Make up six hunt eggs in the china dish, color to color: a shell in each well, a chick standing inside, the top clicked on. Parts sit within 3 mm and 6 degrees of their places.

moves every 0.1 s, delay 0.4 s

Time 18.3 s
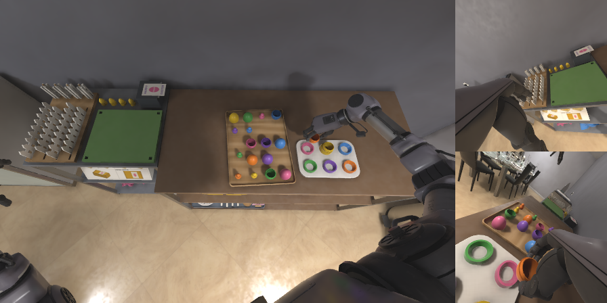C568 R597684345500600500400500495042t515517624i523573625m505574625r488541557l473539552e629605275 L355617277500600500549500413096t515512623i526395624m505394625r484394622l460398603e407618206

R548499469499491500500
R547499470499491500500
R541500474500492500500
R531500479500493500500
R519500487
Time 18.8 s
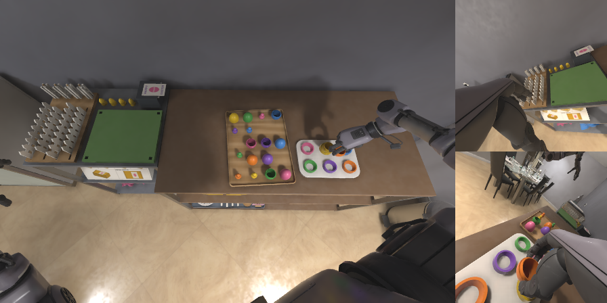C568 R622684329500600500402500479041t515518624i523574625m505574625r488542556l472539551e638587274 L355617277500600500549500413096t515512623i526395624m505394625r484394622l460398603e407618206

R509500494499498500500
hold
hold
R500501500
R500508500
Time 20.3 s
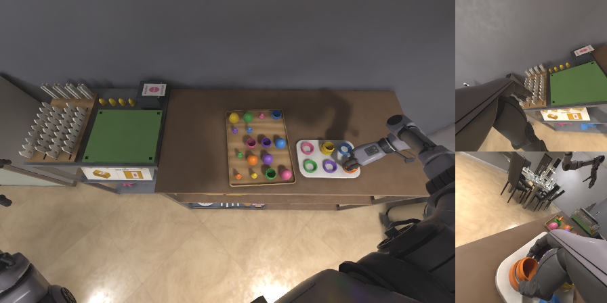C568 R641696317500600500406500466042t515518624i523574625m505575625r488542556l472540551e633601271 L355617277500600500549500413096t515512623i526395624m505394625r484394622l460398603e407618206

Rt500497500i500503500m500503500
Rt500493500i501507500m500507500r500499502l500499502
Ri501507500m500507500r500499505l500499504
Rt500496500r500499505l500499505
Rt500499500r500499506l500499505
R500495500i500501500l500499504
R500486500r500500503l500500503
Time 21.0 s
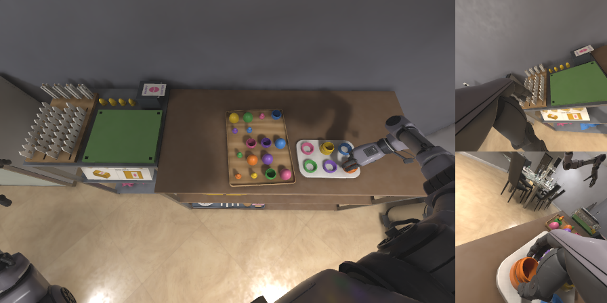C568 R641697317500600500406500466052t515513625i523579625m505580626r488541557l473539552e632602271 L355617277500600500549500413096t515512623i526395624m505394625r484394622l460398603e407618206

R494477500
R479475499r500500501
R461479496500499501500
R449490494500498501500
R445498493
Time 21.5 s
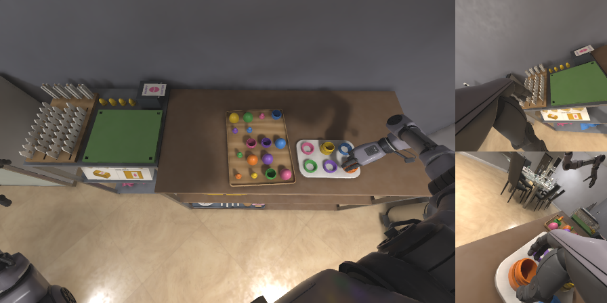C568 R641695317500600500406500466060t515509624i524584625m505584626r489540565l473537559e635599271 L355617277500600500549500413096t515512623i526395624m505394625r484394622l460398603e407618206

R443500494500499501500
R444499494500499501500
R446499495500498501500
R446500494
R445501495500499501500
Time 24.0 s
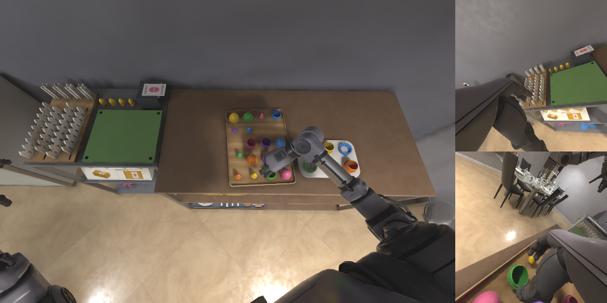C568 R549688307500600500409500459060t515509624i524584625m505584626r489540566l473538559e611633252 L355617277500600500549500413096t515512623i526395624m505394625r484394622l460398603e407618206

R501506501t500506500i499493500m500493500
R501503500t500509500i499491500m500490500
Rt500511500i499490500m500489500
Rt500511500i499490500m500489500
Rt501500500i500499500m500499500
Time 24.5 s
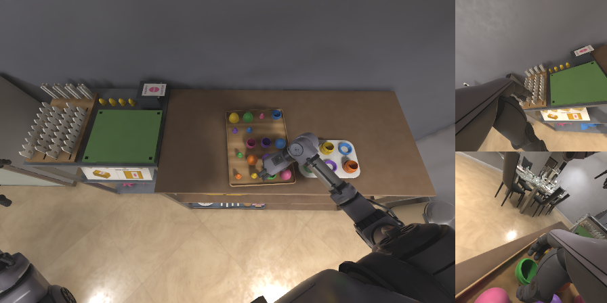C568 R549699307500600500409500458059t515510624i524583625m505584626r489540566l473538559e605637250 L355617277500600500549500413096t515512623i526395624m505394625r484394622l460398603e407618206

R500500500t501505499i500499499m500498498r500500499l500500499
R500497500t501510498i500498499m500497498r500500497l500500497
R500490500t501512498i500496499m500495498
R502478500i500495499r500500497l500500498
R505466501t500512498i499493499m500493498r500500497l500500498
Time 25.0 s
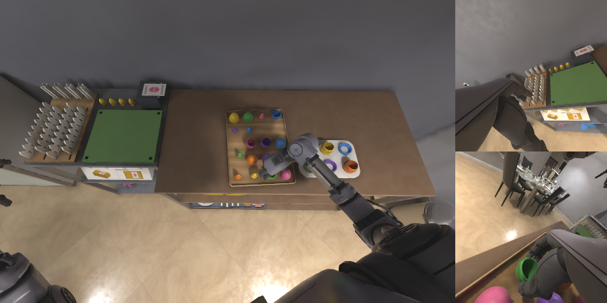C568 R549699307500600500409500458043t514516625i523573626m505574627r489540566l473538559e605637250 L355617277500600500549500413096t515512623i526395624m505394625r484394622l460398603e407618206

R515464504l500500498
R531473507r500500497l500500498
R544486509
R550495511r500501497l500501498
R550499511
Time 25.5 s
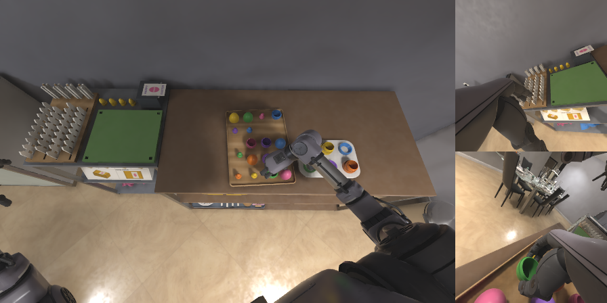C568 R550691307500600500409500458041t515518624i523574625m505574625r489540562l473538556e611633252 L355617277500600500549500413096t515512623i526395624m505394625r484394622l460398603e407618206

R551500511
R550500511r500501499l500501498
R549500510
R545500509
R535500507r500501499l500501499
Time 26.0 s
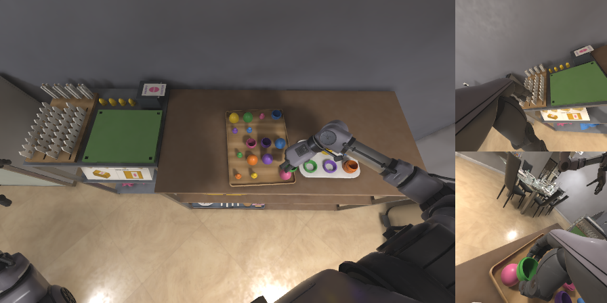C568 R570684312500600500409500458041t514518624i523573625m505574625r488541557l473539553e634606264 L355617277500600500549500413096t515512623i526395624m505394625r484394622l460398603e407618206

R521500505
R510500502
hold
hold
hold
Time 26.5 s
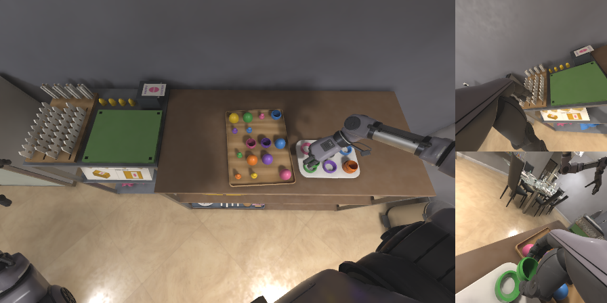C568 R593684317500600500409500458041t514518624i523573625m505574625r488542556l472540551e640585272 L355617277500600500549500413096t515512623i526395624m505394625r484394622l460398603e407618206

R500508500
R500517500
R499526499
R500528499
R500525500
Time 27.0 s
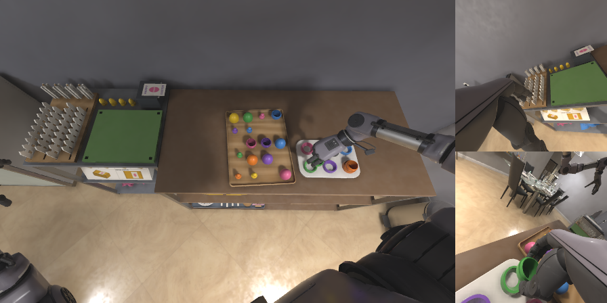C568 R596684317500600500409500458041t514518624i523573625m505574625r488543556l472540550e640584273 L355617277500600500549500413096t515512623i526395624m505394625r484394622l460398603e407618206

R500518500t501509499i500496499m500495499
R500509500t500503500i500499500m500498500
R500504500t500499500i500501500m500501500
hold
Rt500499500i500501500m500501500
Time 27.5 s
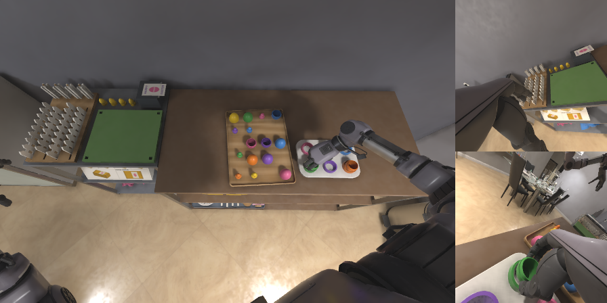C568 R596696317500600500409500458041t514518624i523573625m505574625r488543556l472540550e635604265 L355617277500600500549500413096t515512623i526395624m505394625r484394622l460398603e407618206

Ri500501500m500501500
Rt500497500i500503500m500503500
Rt500494500i501507500m500507500r500499503l500499503
Rt501494500i501508500m500507500r500498506l501498505
Rm500505500r500497507l501498506
Rt501499500r500499506l500499505
R500495500r500500504l500499504
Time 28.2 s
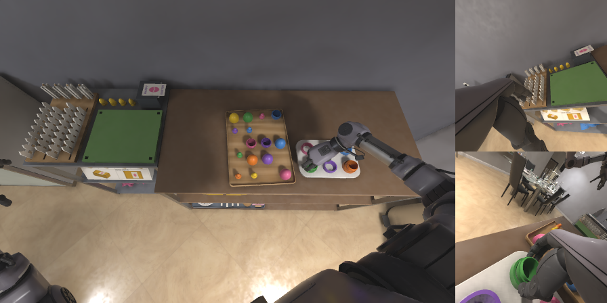C568 R596698317500600500409500458048t514514624i523577625m505578625r488543556l472540550e633607264 L355617277500600500549500413096t515512623i526395624m505394625r484394622l460398603e407618206

R500485500
R493476503r500500502
R478474510
R461480516
R451491520
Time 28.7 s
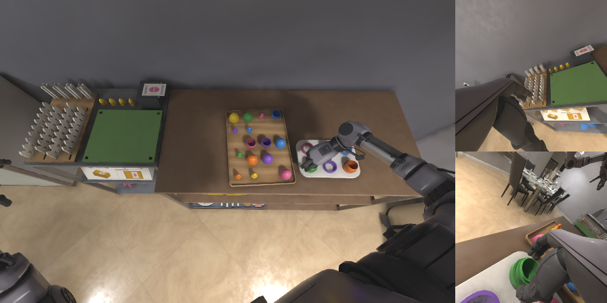C568 R596697317500600500409500458060t515509624i524584625m505584625r489540564l473538558e633606265 L355617277500600500549500413096t515512623i526395624m505394625r484394622l460398603e407618206

R447498521
R446500522
R448500522
R448500522
R447500522
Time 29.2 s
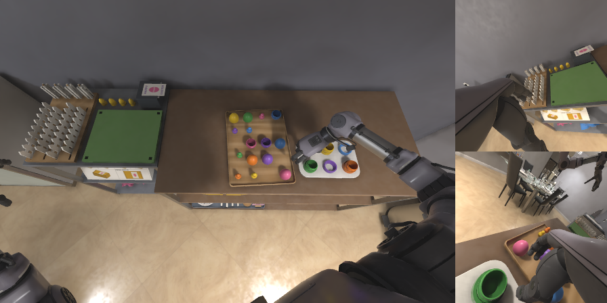C568 R580687324500600500409500458060t515509624i524584625m505584625r489540566l473537559e631607268 L355617277500600500549500413096t515512623i526395624m505394625r484394622l460398603e407618206

R447500522
R448500522
R447500522
R452500520
R462500515
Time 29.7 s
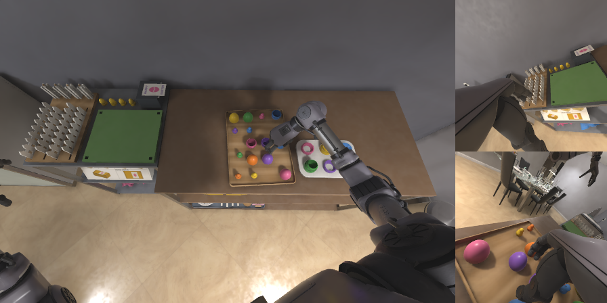C568 R556687334500600499409500458060t515509624i524584625m505584625r489540566l473537559e603630272 L355617277500600500549500413096t515512623i526395624m505394625r484394622l460398603e407618206

R476500509
R490500504
hold
hold
R500500500
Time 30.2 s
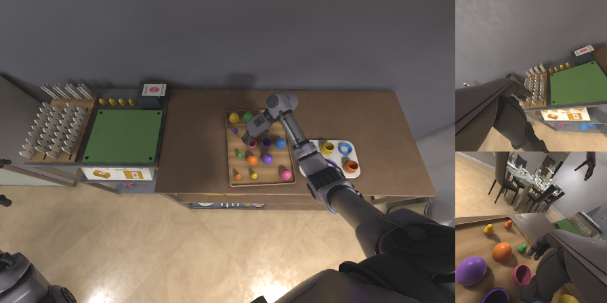C568 R530687344500600499409500458060t515509624i524584625m505584625r489540566l473537559e575635281 L355617277500600500549500413096t515512623i526395624m505394625r484394622l460398603e407618206

R500503500
R500509500
R501516500
R500522500
R500524500
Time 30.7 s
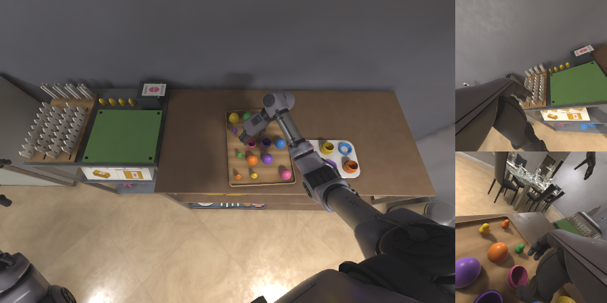C568 R529687345500600500409500458060t515509624i524584625m505584625r489540566l473537559e572635282 L355617277500600500549500413096t515512623i526395624m505394625r484394622l460398603e407618206

R500519500
R500512500t500503500i500497500m500497500
R500506500t500507500i499493500m500493500
R500503500t500510500i499490500m500490500
Rt500511500i499489500m500489500
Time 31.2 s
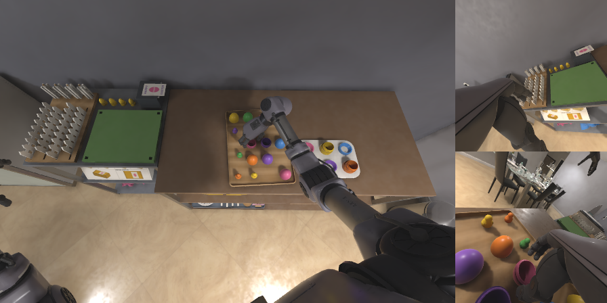C568 R529696345500600500409500458060t515509624i524584625m505584625r489540566l473537559e569635282 L355617277500600500549500413096t515512623i526395624m505394625r484394622l460398603e407618206

Rt500511500i499490500m500490500
Rt500501500i500500499m500499500
Rt500507498i500499499m500499498r500500498l500500499
R501496500t501512498i500498499m500497498r500500497l500500497
R500488500i500496499m500495498r500500497
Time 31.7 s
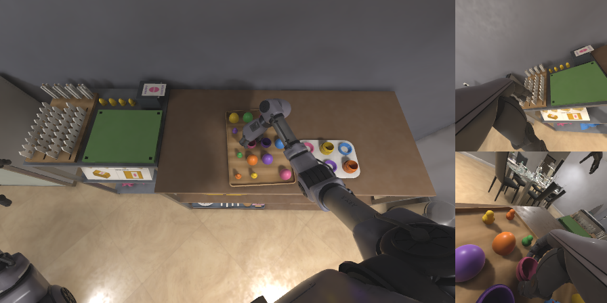C568 R529699345500600500409500458043t515517625i523574626m505575626r489540566l473537559e568635282 L355617277500600500549500413096t515512623i526395624m505394625r484394622l460398603e407618206

R503475500t501511498i499493499m500493498r500500497l500500497
R510463499r500500497l500500498
R523464498r500500497l500500498
R540477497r500500497l500501498
R551491496
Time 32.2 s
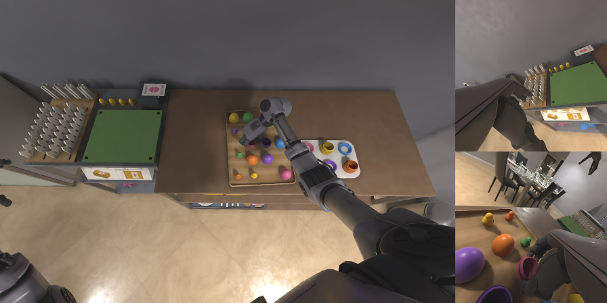C568 R529696345500600500409500458042t515518624i523575625m505575625r489540563l473537556e569635282 L355617277500600500549500413096t515512623i526395624m505394625r484394622l460398603e407618206

R557498495t501512498m500494499r500501497l500501498
R558499496
R557500496
R556500496r500501499l500501499
R557500495
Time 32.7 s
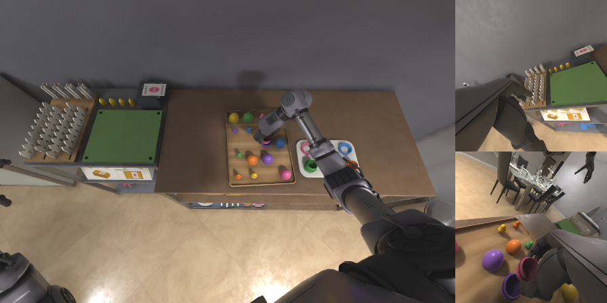C568 R546684344500600500409500458041t515518624i523574625m505574625r489540559l473538553e586633280 L355617277500600500549500413096t515512623i526395624m505394625r484394622l460398603e407618206

R557500495
R557500495
R551500496
R540500497
R526500498
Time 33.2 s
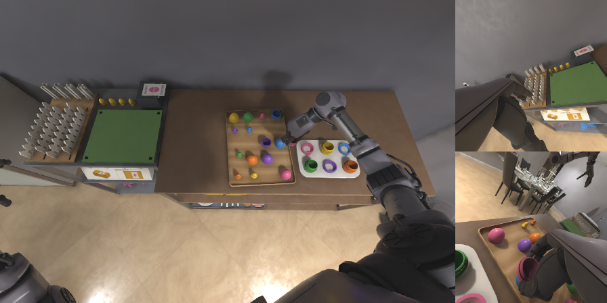C568 R572684342500600500409500458041t515518624i523574625m505574625r488542556l472539552e611621278 L355617277500600500549500413096t515512623i526395624m505394625r484394622l460398603e407618206

hold
hold
R499501500
hold
R500504500
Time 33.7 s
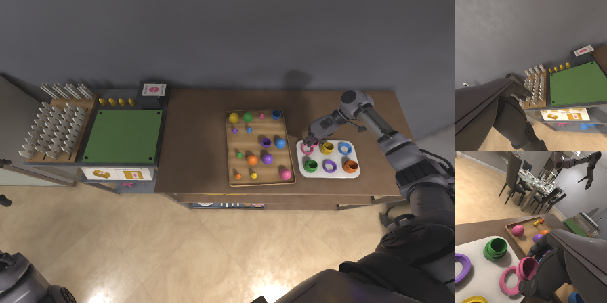C568 R596684340500600500409500458041t515518624i523574625m505574625r488542556l472539551e623610278 L355617277500600500549500413096t515512623i526395624m505394625r484394622l460398603e407618206

R500511500
R500520499
R500527499
R500528500
R499522500
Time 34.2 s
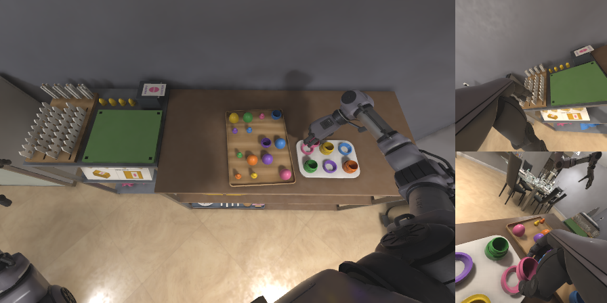C568 R596685340500600500409500458041t515518624i523574625m505574625r488542556l472539551e623611278 L355617277500600500549500413096t515512623i526395624m505394625r484394622l460398603e407618206

R500513500t500506499i500497499m500497499
R501506500t500501500i500499500m500499500
Rt500499500i500501500m500501500
R500501500
R500501500t500499500i500501500m500501500
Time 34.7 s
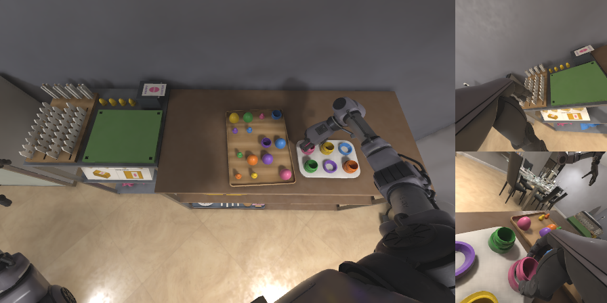C568 R596697340500600500409500458041t515518624i523574625m505574625r488542556l472539551e615618279 L355617277500600500549500413096t515512623i526395624m505394625r484394622l460398603e407618206

Ri500501500m500501500
Rt500496500i500504500m500505500
Rt500493500i501508500m500508500r500499504l500499504
Rt500495500r500499505l500498505
Rr500499505l500498505
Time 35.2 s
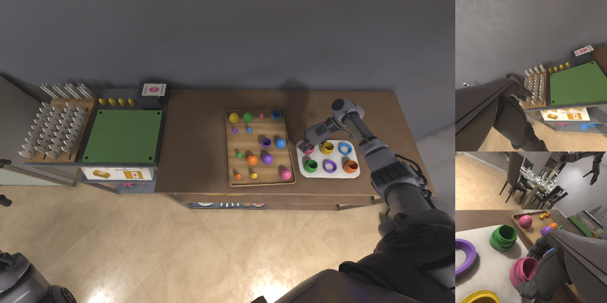C568 R596698340500600500409500458046t515515624i523575625m505576625r488542556l472539551e613619279 L355617277500600500549500413096t515512623i526395624m505394625r484394622l460398603e407618206

Ri500502500r500499505l500499504
R500493500r500499505l500500503
R500483500
R490476502
R472475504
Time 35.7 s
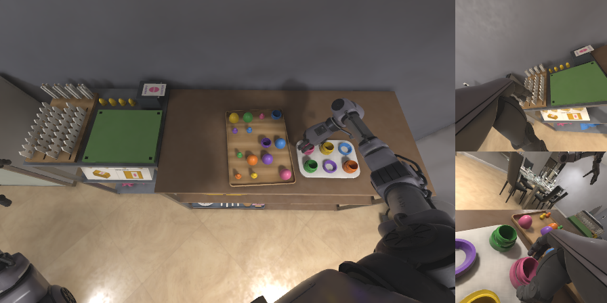C568 R596698340500600500409500458059t515510624i524583625m505584625r489541562l473537557e613619279 L355617277500600500549500413096t515512623i526395624m505394625r484394622l460398603e407618206

R455482505
R447492506
R443498507
R443500508
R442500508
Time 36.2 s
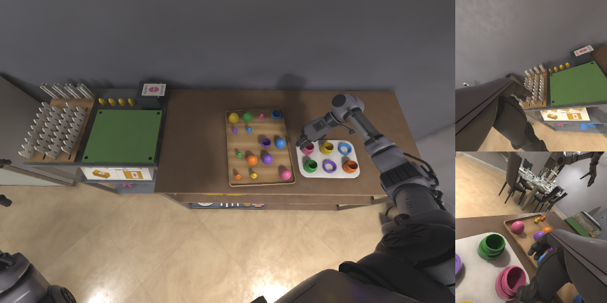C568 R591689340501600500409501458060t515509624i524584625m505584625r489540566l473538559e617616278 L355617277500600500549500413096t515512623i526395624m505394625r484394622l460398603e407618206

R443500508
R450500507
R462500505
R477500503
R490500501
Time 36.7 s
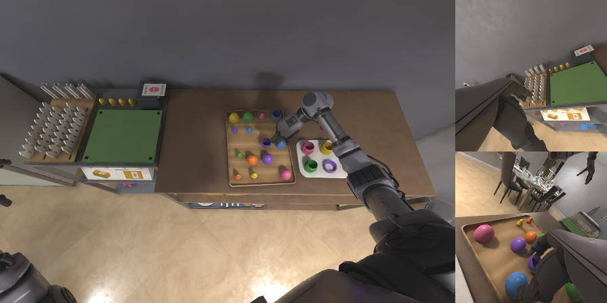C568 R560687344500600500409500458060t515509624i524584625m505584625r489540566l473538559e601627280 L355617277500600500549500413096t515512623i526395624m505394625r484394622l460398603e407618206

hold
hold
R500501500
R500506500
R500513500
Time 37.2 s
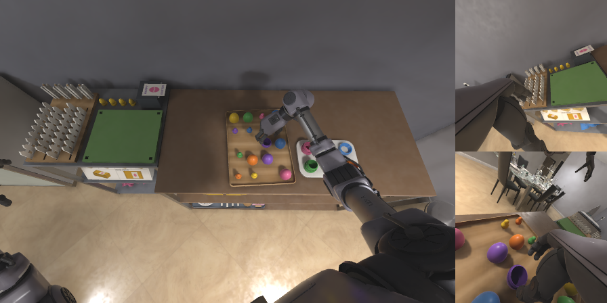C568 R547687346500600500409500458060t515509624i524584625m505584625r489540566l473538559e586632282 L355617277500600500549500413096t515512623i526395624m505394625r484394622l460398603e407618206

R500521499
R500524500
R500521500
R500515500t500502500i500498500m500498500
R501508500t500506500i499494500m500495500
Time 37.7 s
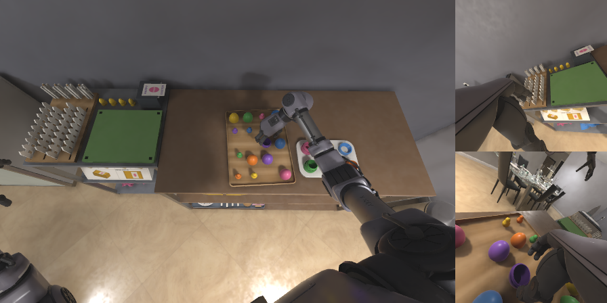C568 R547690346500600500409500458060t515509624i524584625m505584625r489540566l473538559e585632282 L355617277500600500549500413096t515512623i526395624m505394625r484394622l460398603e407618206

R500504500t500509500i499491500m500492500
Rt500511500i499490500m500490500
Rt500511500i499489500m500489500
Rt501500500i500501500m500500499
Rt501505499i500500499m500500499r500500499l500500499
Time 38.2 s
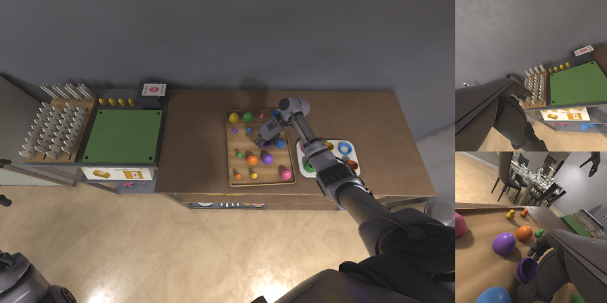C568 R547699346500600500409500458053t515513624i523580625m505581625r489540566l473538559e581633283 L355617277500600500549500413096t515512623i526395624m505394625r484394622l460398603e407618206

R501499500t501511498i500498499m500498498r500500497l500500497
R500491500i500496499m500496499
R501481500t500511499i499493500m500493499r500500497l500500498
R507469498r500500497l500500498
R515462494500499500500l500500498
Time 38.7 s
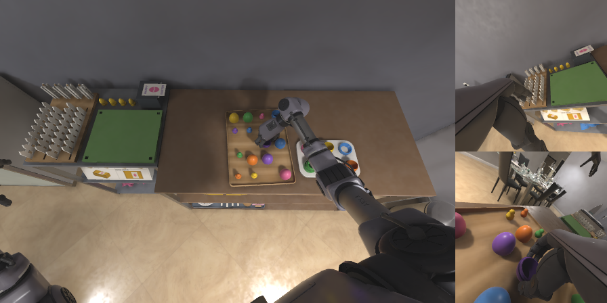C568 R547699346500600500409500458044t515517624i523576625m505576625r489540565l473538559e581633283 L355617277500600500549500413096t515512623i526395624m505394625r484394622l460398603e407618206

R530469488500497500500t501511498r500500497l500500498
R543485482500496500500
R551496479499497500500r500501497l500501498
R553499478499497500500
R552500479499496501500
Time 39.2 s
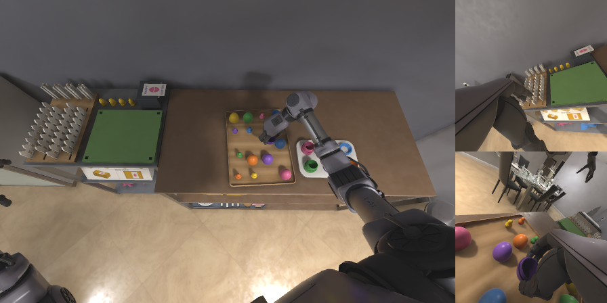C568 R551686344500600501410501457042t515518625i523574626m505575625r489540561l473538555e589632281 L355617277500600500549500413096t515512623i526395624m505394625r484394622l460398603e407618206

R552500479500496501500r500501499l500501499
R552500480500497500500
R553500479500497500500
R552500479499496500500r500501499l500501499
R552500479499496500500
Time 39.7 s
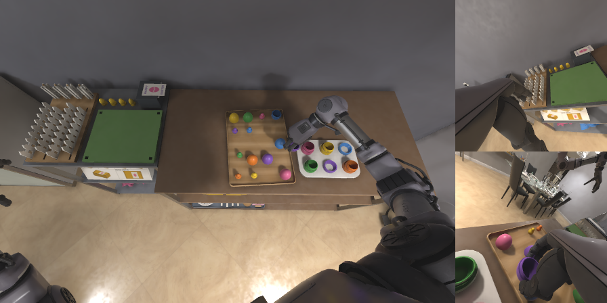C568 R576684334500600500413500451041t515518624i523574626m505575625r488541557l473539552e616620274 L355617277500600500549500413096t515512623i526395624m505394625r484394622l460398603e407618206

R551500480500497500500
R549500480500497500500
R541500484500497500500
R529500488
R515500493
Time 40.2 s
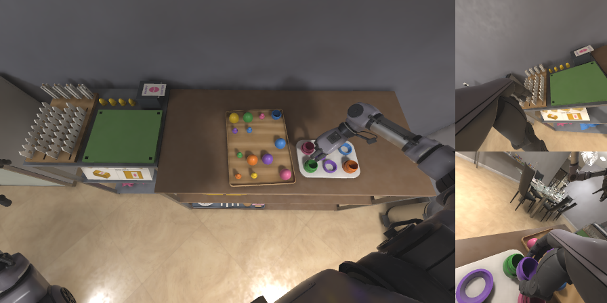C568 R600684324500600500415500447041t515518624i523574626m505575625r488542556l472540551e635597272 L355617277500600500549500413096t515512623i526395624m505394625r484394622l460398603e407618206

R505500497499499500500
R500500500
hold
R500499500500500499500
R500500500
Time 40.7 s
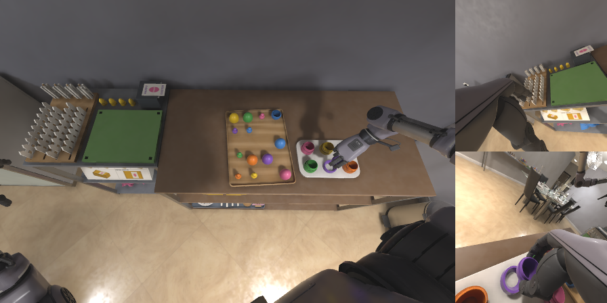C568 R619684317500600501417500444041t515518624i523574626m505575625r488543556l472540551e640582274 L355617277500600500549500413096t515512623i526395624m505394625r484394622l460398603e407618206

hold
hold
R501508500
R501516500
R499525499
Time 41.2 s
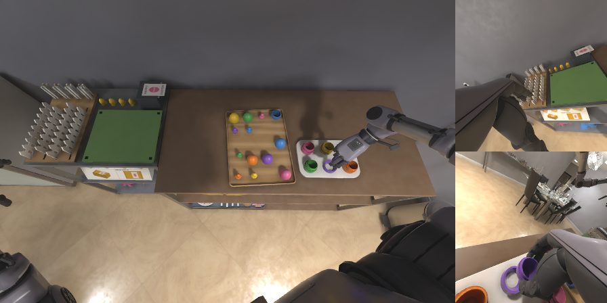C568 R619684317500600500418500443041t515518624i523574626m505575625r488543556l472540551e640583274 L355617277500600500549500413096t515512623i526395624m505394625r484394622l460398603e407618206

R499528500
R499525500
R500517500t501508499i500496499m500496499
R501509500t500503500i500499500m500499500
R500504500t500499500i500501500m500501500
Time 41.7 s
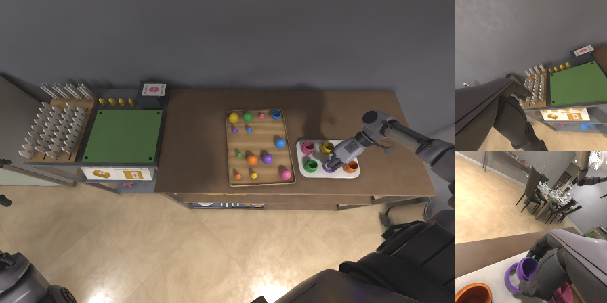C568 R619689317500600500418500443041t515518624i523574626m505575625r488543556l472540551e638593270 L355617277500600500549500413096t515512623i526395624m505394625r484394622l460398603e407618206

hold
Ri500501500m500501500
Rt500499500i500501500m500501500
Rt500497500i500503500m500503500
Rt500493500i501507500m500506500r500499503l500499502
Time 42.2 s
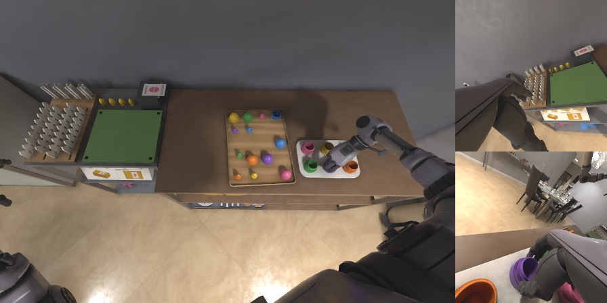C568 R619697317500600500418500443043t514517624i523575626m505576626r488543556l472540551e633604268 L355617277500600500549500413096t515512623i526395624m505394625r484394622l460398603e407618206

Rt500493500i501508500m500507500r500498506l500499504
Rt500496500r500498506l500499504
Ri500502500m500502500r500499506l500499505
R501495500l500499504
R501486501r500500503l500499504
R496478506500503500500
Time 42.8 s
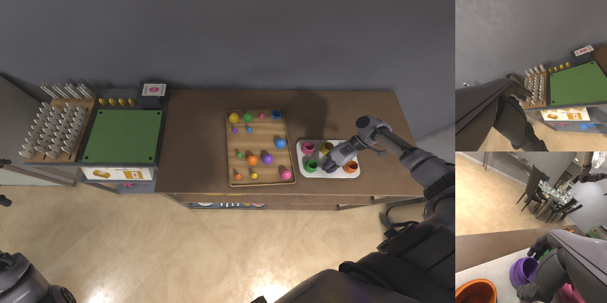C568 R619698317500600500418500443059t514510624i524583626m505583626r489541560l473539554e633604268 L355617277500600500549500413096t515512623i526395624m505394625r484394622l460398603e407618206

R487474516500507500500
R479480525500512501500
R473489532500516501500
R471498535500519501500
R469500537500519500500
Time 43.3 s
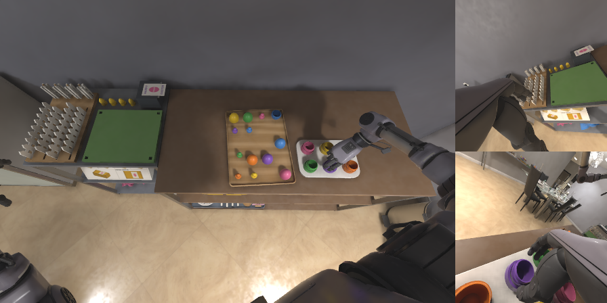C568 R618691319501600500416501445060t514509624i524584626m505584625r489540566l473538559e636598269 L355617277500600500549500413096t515512623i526395624m505394625r484394622l460398603e407618206

R470500537500518500500
R470500537501519500500
R470501536501519500500
R470501537501519500500
R470500537500519500500
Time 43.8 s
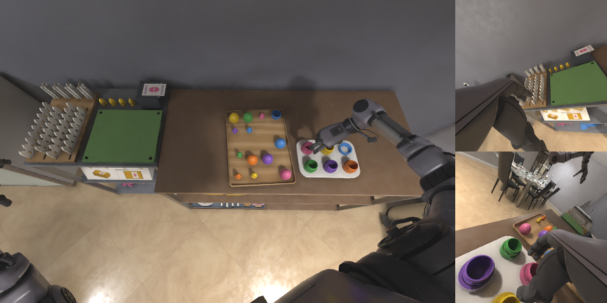C568 R605687334500600500405500469060t514509624i524584626m505584625r489540566l473538560e631603273 L355617277500600500549500413096t515512623i526395624m505394625r484394622l460398603e407618206

R470500538500519500500
R471500537501519500500
R470500537501519499500
R471500536501518499500
R470500536501518500500
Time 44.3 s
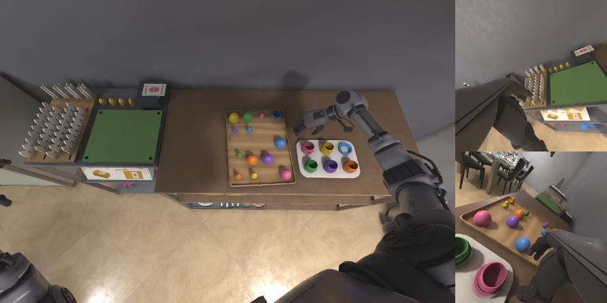C568 R588687354500600499400500505060t514509624i524584626m505584625r489540566l473538560e618614279 L355617277500600500549500413096t515512623i526395624m505394625r484394622l460398603e407618206

R471500536501518500500
R471501536501519499500
R474500532501517499500
R479500525501513500500
R489500515501507500500
